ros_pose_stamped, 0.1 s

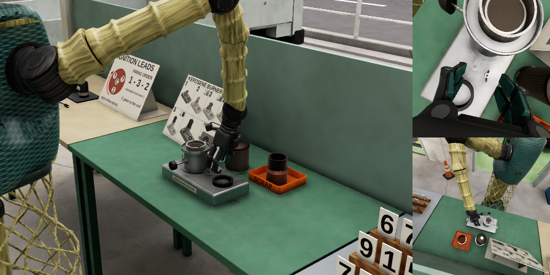R 629 -379 104, 0 31 -95, 100 3 1, 70. Base. Camera -747 -1468 909, 71 59 -37, 64 -77 0
pose: {position: {x: 0.6289, y: -0.3792, z: 0.1035}, orientation: {x: -0.686, y: -0.711, z: -0.112, w: 0.110}}
gripper: {position: 0.0699}
base: {forward: 0.0000, left: 0.0000, turn_left: 0.000}

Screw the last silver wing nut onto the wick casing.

pose: {position: {x: 0.6389, y: -0.3721, z: 0.0939}, orientation: {x: -0.686, y: -0.711, z: -0.108, w: 0.109}}
gripper: {position: 0.0309}
